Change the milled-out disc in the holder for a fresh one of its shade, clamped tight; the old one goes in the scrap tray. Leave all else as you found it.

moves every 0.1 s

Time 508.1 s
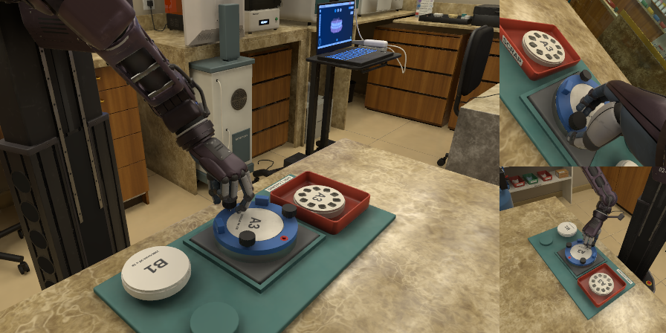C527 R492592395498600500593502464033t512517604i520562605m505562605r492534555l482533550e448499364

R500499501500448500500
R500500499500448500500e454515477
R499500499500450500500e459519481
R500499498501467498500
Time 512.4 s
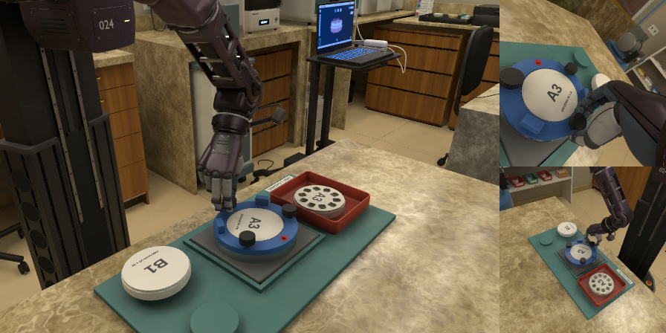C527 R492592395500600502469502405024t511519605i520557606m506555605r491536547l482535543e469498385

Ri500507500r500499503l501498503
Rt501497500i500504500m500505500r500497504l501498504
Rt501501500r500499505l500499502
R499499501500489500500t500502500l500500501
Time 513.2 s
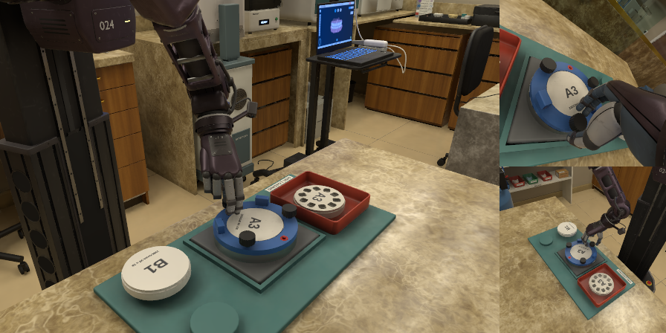C527 R492592395499600502535502406033t512517605i520562606m506562605r491534554l482533547e465496380

R499500501500448500500l500500501e460516459
R500500501500448500500r500500501l501500501e451518457
R500500501500447499500l501500501
R500499501500448499500l500500501
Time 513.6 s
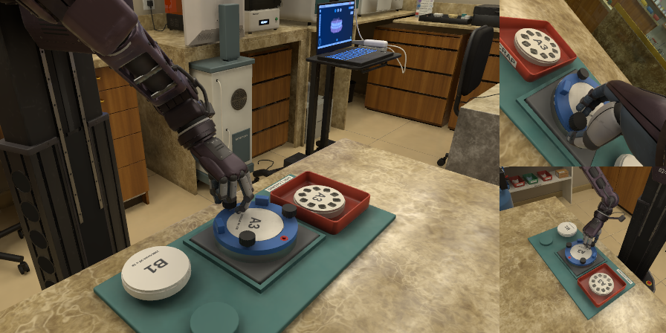C527 R492592395498600500590502456033t512517605i520562606m506562605r491534556l482533549e448501364

R499499501500448500500l500500501
R500499500500448500500l500500501e454510477
R499500500500447500500e458516480
R500499498501459499500e476508491
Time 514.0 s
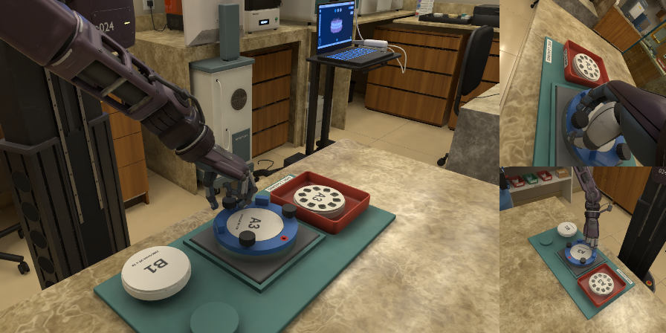C527 R491592395498600498596502529033t512517605i520562606m506562605r491534556l482533550e433502357

R502498500501480499500
hold
hold
R500499500500500500500
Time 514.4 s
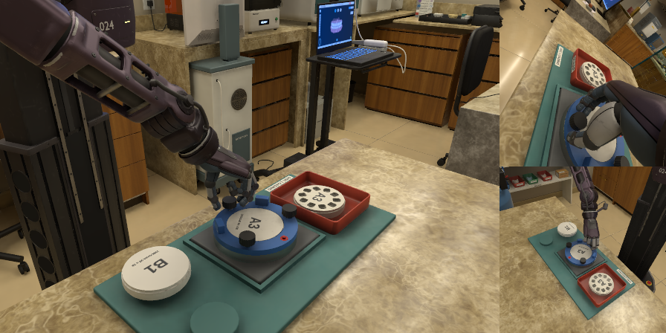C527 R492592395499600499592502539033t512517605i520562606m506562605r491534556l482533550e432502357

hold
hold
R500500502t500505500i500493500m500495500
R501500503500503500500
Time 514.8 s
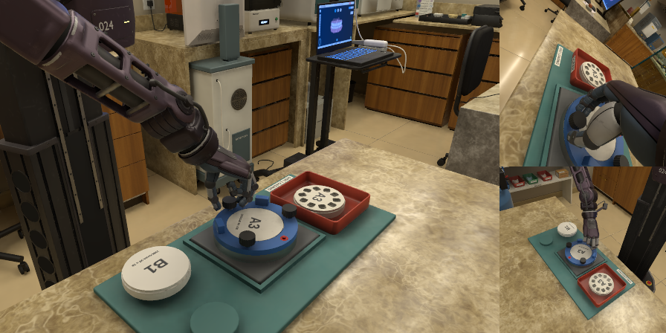C527 R492592395499600499592502538028t512519605i520559606m506559605r491534556l482533550e432502357

R500500503500521500500t500505500i500493500m500495500e482527495
R499500501500541500500t500505500i500495499m500495500
R499499499500551500500t501507499i499496499m499498499
R501498500499552499500t503522492i498488496m499490496r500500498l501500499
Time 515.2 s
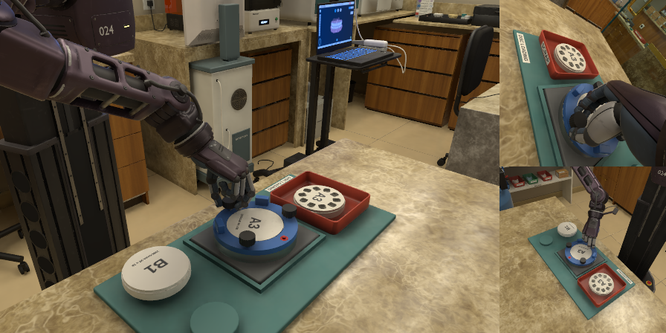C527 R492592395498600501598502483020t512523605i520555606m505555605r491534556l482533550e427514356

R501500501499552499500t505536481i497479491m499483491l501500498e524518513
R501500501500552500500t506538479i497478491m499483492r500500497e536506517
R501500503500547500500t506537480i496478491m499483492l500500498e556477523
R501500502499542500500t507534483i493482493m499484493r500500498l500500498e567457531
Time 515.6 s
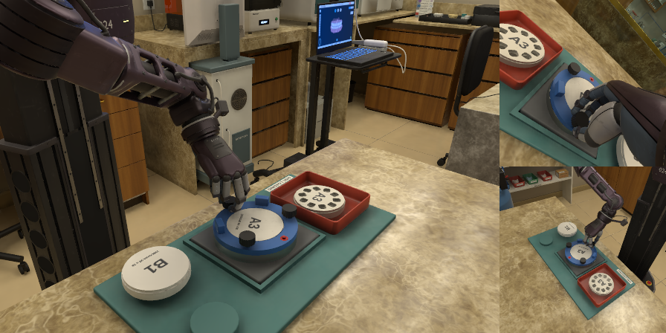C527 R492592396499600502564502423013t508527603i524550604m504555605r492534553l482533547e442516363

R501499498498542501500t508526489i493488496m501486495r500500498e561454536
R500499497499547501500t509519493i495491496m501490496r500500498l501501498e549466539
R499499497499551501500t509514496i498492497m501493498r500500498e538479535
R499500498499553501500t507509498i497493498m501495499r500500498l500500498
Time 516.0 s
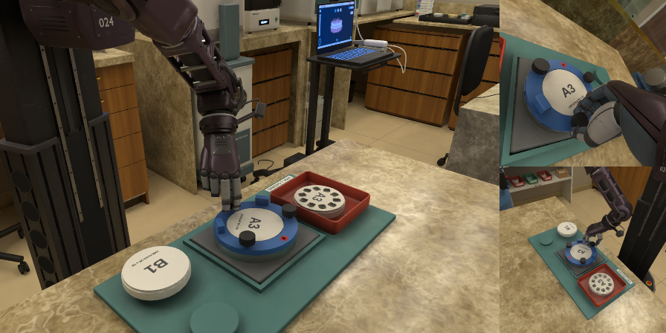C527 R492592396500600501501501400017t512524604i521553605m504554605r492534550l483534545e463502377

R499499499500545501500t505508498i498494498m501497499r500500498l500500498
R500499500500526500500t503508498r500501498
Rt502511497i498492498l500501499
R500499500500501500500t502516495i498490497m500495498r500501499
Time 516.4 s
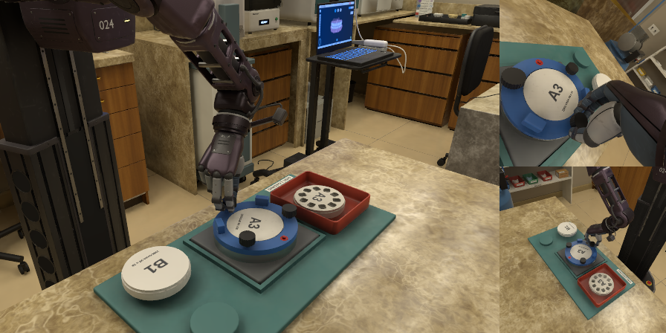C527 R492592395500600502469502405018t512523604i520553606m505554605r492534548l482534543e467502382

Rt504524491i497487495m500491496r500501499e503497503
hold
Rr500501499
Rt503521492i498489496m500493497
Rt501509498i500495499m500497499
Rt500499500i500501500m500501500r500499500
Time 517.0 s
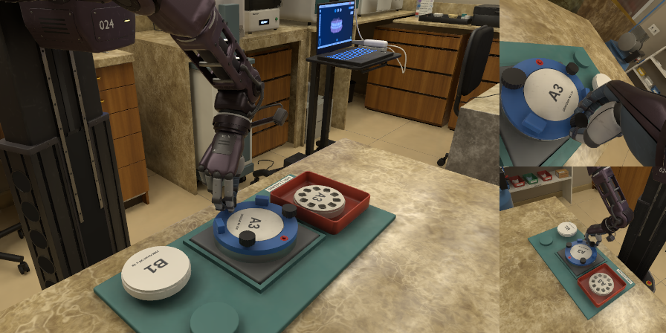C527 R492592395500600502469502405018t512523604i520553605m505554604r492536547l482535543e467501382

Rt500497500i500503500m500503500
Rt500496500i499505500m500505500
Rt501494500i500508500m500507500r500500502l500500501
Rr500499505l500498504
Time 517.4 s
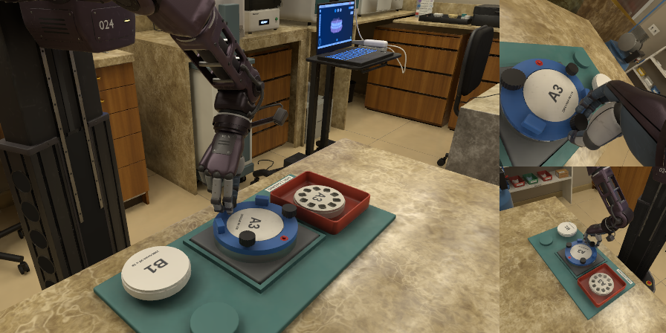C527 R492592395500600502469502405030t512518605i520560605m505560605r492535548l482535544e467501382

Rt501498500i500504500
R500500502500499500500i500501500m501501501l500499502
R500500502500483500500t500501500r500500502l500500501e502490503
R499500501499463500500r500500502l501500501
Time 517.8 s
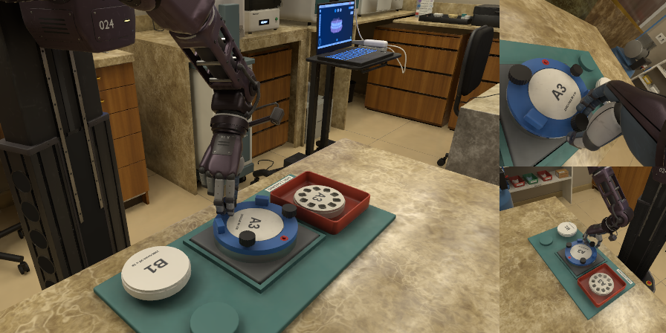C527 R492592395500600502485502401033t513517604i520562605m506562605r492534553l482533547e468500383

R499499501499451500500
R499499501500448500500r500500502l500500501e482497479
R499499501500448500500l500500501e470507467
R499499501500448500500l500500502
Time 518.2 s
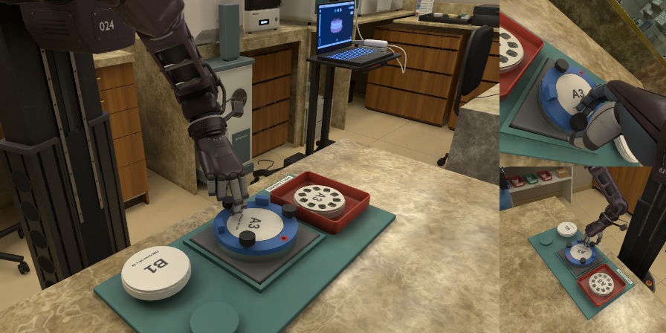C527 R492592395498600501557502418032t513517605i520562605m506562606r492534555l482533548e461498375

R500499501500448500500e451516458
R500499502500447500500
R499499499500448499500
R500500501501448500500
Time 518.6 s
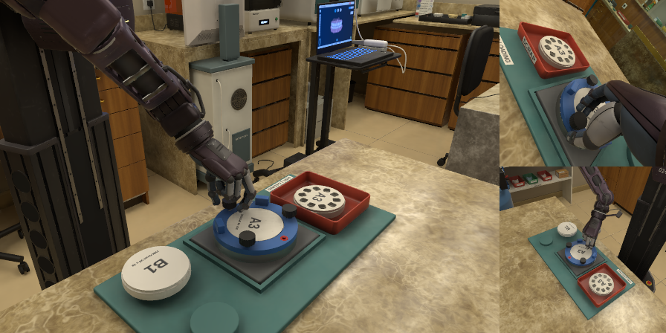C527 R492592395498600500598502480032t513517605i520562605m506562606r492534555l482533550e444500362

R501500501500448500500
R500500500500449500500
R500499499501465499500e478510490
R501498500501485499500e474521488
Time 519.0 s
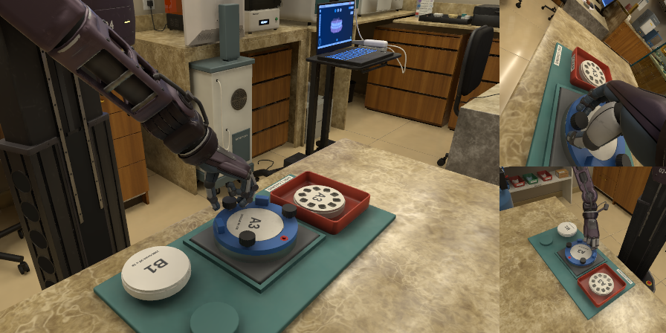C527 R492592395499600499593502538032t513517605i520562605m506562606r492534555l482533550e436498358

hold
hold
R501500501
Rt500505500i500494500m500494500
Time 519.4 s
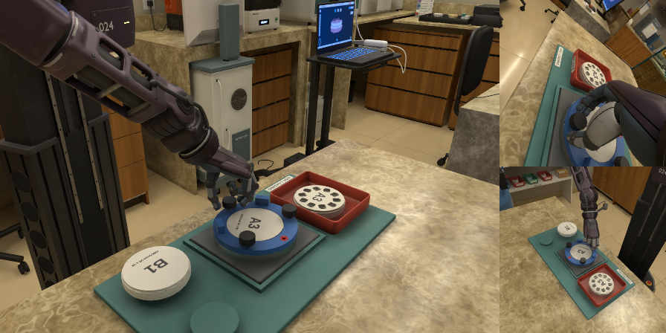C527 R492592395499600499592501539032t513517605i520562605m506562606r492534555l482533550e432502357

hold
R500500500t500505500i500494500m500494500
Rt500504500i500495500m500495500
Rt500504500
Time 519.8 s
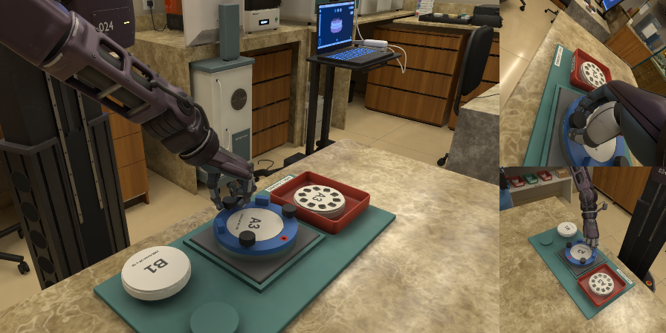C527 R492592395499600499592501539021t513522605i520555606m506554606r492534555l482533550e432502357

Rt501516495i499492497m499492496
Rt504534484i498483493m499484492r500500498l500500498
Rt506541477i497479490m499481489
R500499502500508500500t505535481i497481492m499485492r500500497l501500498
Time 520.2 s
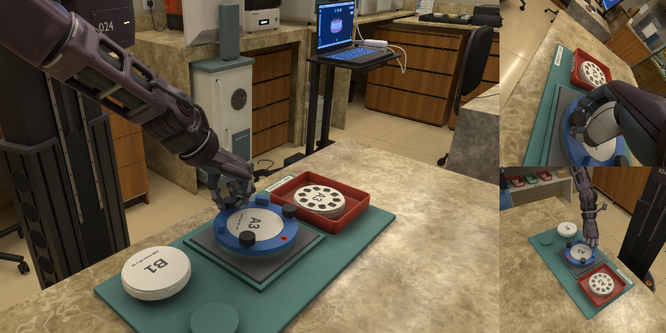C527 R492592395499600499593501538014t513525604i521554605m503549603r492534554l482533548e432502357

R500499503500526500500t505534483i496480492m500486493l501501498e480530495
R500499503500542500500t505529486i496483494m502491496r500500498
R500499502500551500500t505526489i497486495m501493497r500500498l500500498
R501499502500553499500t505520493i497488496m500494498r500500498l500500498e513526509
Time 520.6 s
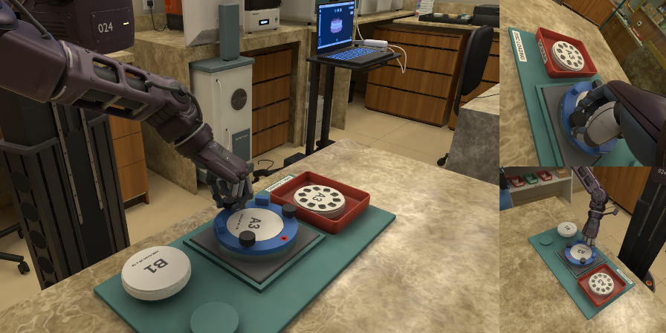C527 R492592395498600500598502479015t511525604i521554605m505551604r492534551l483533546e427515356

R501499502500553499500t504515495i498491497m500497499r500500498e526518513
R502499503500552500500t504511497i498493498m501499500r500500498l500500498e539504517
R502500504500546500500t504509498i498494498m501500500r500501498e558476524
R502500503500541500500t504511497i498492498m501498500l500501499e564456531
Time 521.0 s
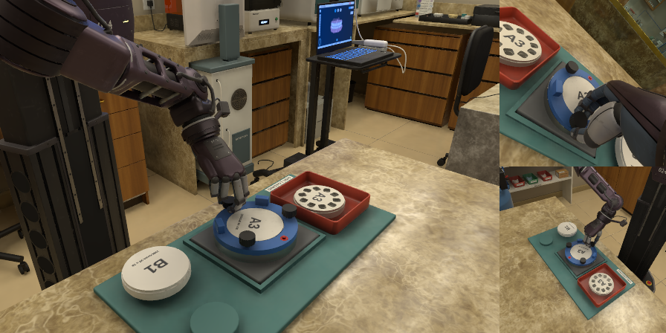C527 R492592395499600502562502422018t510523604i520554605m505553605r492534549l482533544e443515363

R502499501499541500500t506517495i498489497m500493498e559457537
R502499501499547500500t507525491i498486496m500489496r499501499e548470539
R502499500499551500500t508527489i498485495m499489495l500501499e537482535
R502499500499553500500t507526490e527490529
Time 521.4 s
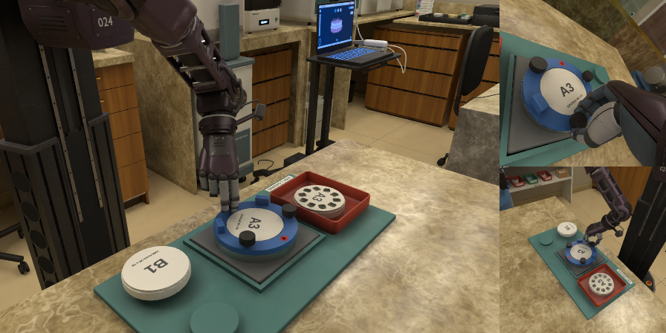C527 R491592395500600502500502400016t510524604i520553605m505551605r491535548l482535543e463502377

R503498500499544500500t508523491i498487495m500492496r500501499
R503499500500525500500t507521493i498488496m501494497
Rt508518494i498490497m501495498
Rt508516495i498491497m500495498
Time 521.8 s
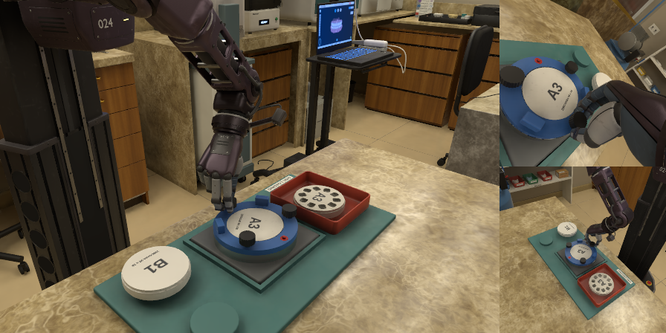C527 R491592395500600502469502405017t511524604i520553605m505552605r492536547l482535543e467502382

Rt508514496i498492497m500496499
Rt506511497i498493498m500497499
Rt502504499i499497499m500499499
Rt499499500i500501500m500501500
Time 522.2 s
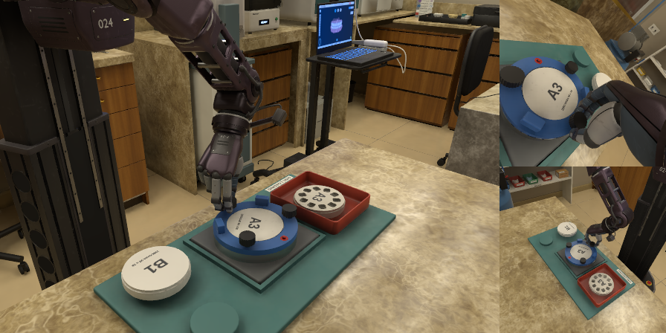C527 R492592395500600502469502405019t511522604i520554605m505552605r492536547l482535543e467502382

Rt500497500i501503500m500503500
Rt500496500i501505500m500505500
Rt502494500i500507500m500509500r500498502l500499501
Rt502496500r500498505l500498505
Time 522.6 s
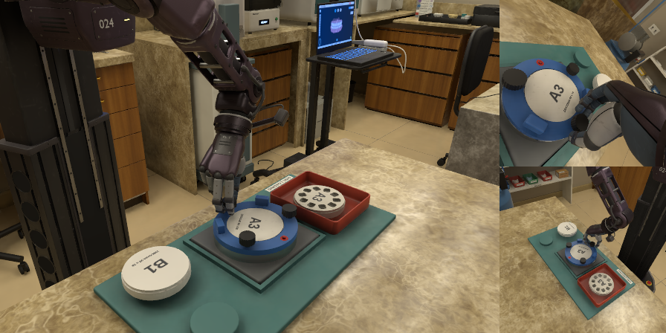C527 R492592395500600502469502405030t511517604i520560605m505560605r492535548l482535543e467502382

Rt502498500m500504500r500498505l500499503
R499499501499498500500t501500500r500500503l501498503
R499499501499481500500r500500502l501499503
R500500501500461500500r500500502l501499503e502481504
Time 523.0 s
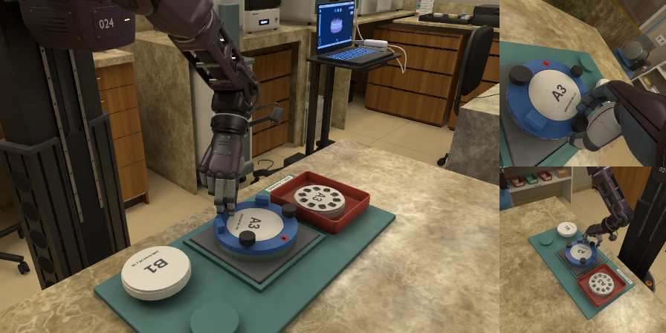C527 R492592395500600501487501401033t512516604i520562605m505562605r492534553l482532548e467501382

R499500501500450500500i500499500e495482495
R499499502500448500500r500500502l500500501e482496479
R499499502500448500500e467508463
R499500501500447500500l500500501
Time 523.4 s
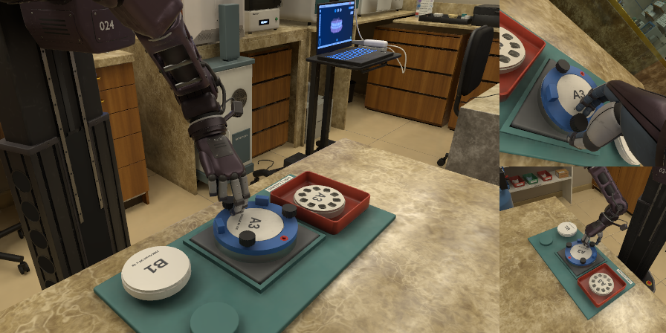C527 R492592395498600501559502419033t512516604i520561605m505562605r492534555l482532549e460498375

R500500501500448500500r500500501e451515459
R500499502500448500500
R499499499500448499500
R499500500500448500500
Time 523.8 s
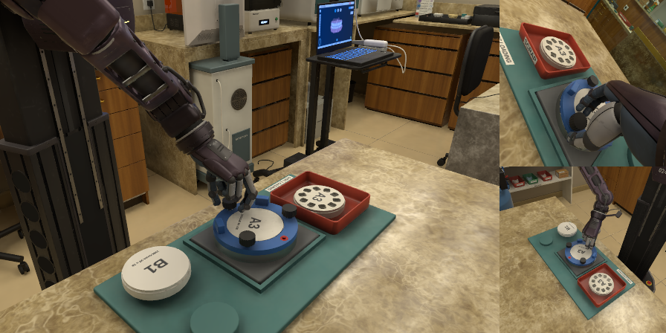C527 R492592395498600500598502482033t512516604i520561605m505562605r492534556l482532550e444500362

R500500501500448500500
R500500500500450500500e475503488
R501499500501467499500e472517487
R502498499501487499500
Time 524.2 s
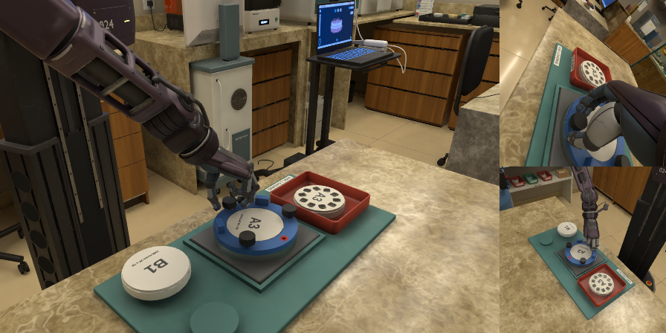C527 R492592395499600499592501538033t512516604i520561605m505562605r492534556l482532550e434500357

hold
R501499502500500500500
R500500502e493507497
hold
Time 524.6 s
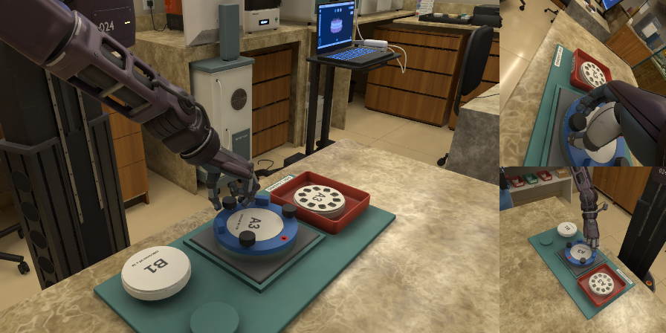C527 R492592395499600499592502539033t512516604i520561605m505562605r492534556l482532550e433502357

hold
hold
Rt500505500i500495500m500495500
hold
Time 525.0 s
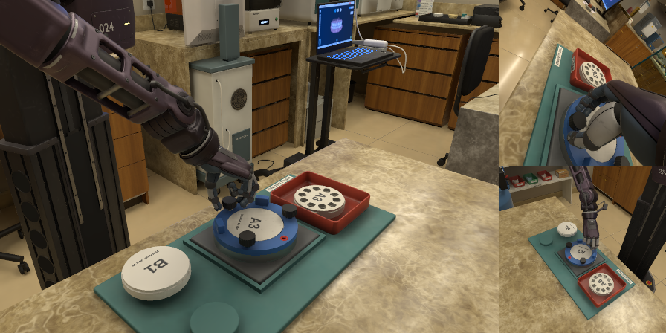C527 R492592395499600499592502539028t512519604i520559605m505560605r492534556l482532550e432503357

Ri500495500m500495500
Rt500504500i500495500m500495500
Rt500504500m500495500
Rt500501500i500499500
